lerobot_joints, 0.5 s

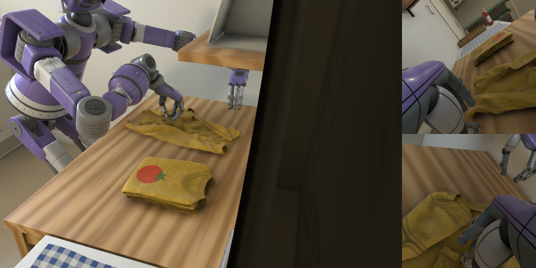R joints 95 21 -77 124 39 -89 59, 414 70 40, -4 -3 -100, 83 56 -5, 9, tips 12 35 122, 25 58 128, 2 59 127, -12 58 121. L joints 103 43 -67 62 127 -67 -74, 623 171 82, 8 -34 -94, -20 92 -35, 25, tips 15 -27 124, 21 -66 125, 4 -66 125, -13 -67 121. Torso joints 324. Base. Camera 940 -932 592, -32 81 -49, 92 39 3
{"right_j1.pos": 94.8, "right_j2.pos": 20.6, "right_j3.pos": -77.0, "right_j4.pos": 123.8, "right_j5.pos": 38.5, "right_j6.pos": -89.3, "right_j7.pos": 59.1, "right_grip.pos": 9, "right_thumb_x.pos": 11.7, "right_thumb_y.pos": 34.9, "right_thumb_z.pos": 122.0, "right_index_x.pos": 24.9, "right_index_y.pos": 58.2, "right_index_z.pos": 127.8, "right_middle_x.pos": 1.7, "right_middle_y.pos": 59.3, "right_middle_z.pos": 127.1, "right_ring_x.pos": -12.4, "right_ring_y.pos": 58.0, "right_ring_z.pos": 121.0, "left_j1.pos": 103.1, "left_j2.pos": 43.2, "left_j3.pos": -67.2, "left_j4.pos": 62.0, "left_j5.pos": 126.8, "left_j6.pos": -67.1, "left_j7.pos": -73.6, "left_grip.pos": 26, "left_thumb_x.pos": 14.9, "left_thumb_y.pos": -26.6, "left_thumb_z.pos": 123.8, "left_index_x.pos": 20.8, "left_index_y.pos": -66.4, "left_index_z.pos": 125.0, "left_middle_x.pos": 3.6, "left_middle_y.pos": -66.5, "left_middle_z.pos": 125.0, "left_ring_x.pos": -12.8, "left_ring_y.pos": -67.0, "left_ring_z.pos": 121.4, "t1.pos": 324.1, "forward.pos": 0.0, "left.pos": 0.0, "turn_left.pos": 0.0}

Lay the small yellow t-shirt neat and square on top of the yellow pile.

{"right_j1.pos": 94.8, "right_j2.pos": 20.6, "right_j3.pos": -77.0, "right_j4.pos": 123.8, "right_j5.pos": 38.5, "right_j6.pos": -89.3, "right_j7.pos": 59.1, "right_grip.pos": 22, "right_thumb_x.pos": 13.4, "right_thumb_y.pos": 29.3, "right_thumb_z.pos": 123.2, "right_index_x.pos": 22.9, "right_index_y.pos": 67.2, "right_index_z.pos": 128.3, "right_middle_x.pos": 2.8, "right_middle_y.pos": 64.5, "right_middle_z.pos": 126.5, "right_ring_x.pos": -12.3, "right_ring_y.pos": 64.1, "right_ring_z.pos": 121.9, "left_j1.pos": 103.1, "left_j2.pos": 43.2, "left_j3.pos": -67.2, "left_j4.pos": 62.0, "left_j5.pos": 126.8, "left_j6.pos": -67.1, "left_j7.pos": -73.6, "left_grip.pos": 26, "left_thumb_x.pos": 14.9, "left_thumb_y.pos": -26.7, "left_thumb_z.pos": 123.8, "left_index_x.pos": 21.0, "left_index_y.pos": -67.0, "left_index_z.pos": 125.1, "left_middle_x.pos": 3.6, "left_middle_y.pos": -66.3, "left_middle_z.pos": 125.0, "left_ring_x.pos": -12.8, "left_ring_y.pos": -67.2, "left_ring_z.pos": 121.4, "t1.pos": 324.1, "forward.pos": 0.0, "left.pos": 0.0, "turn_left.pos": 0.0}
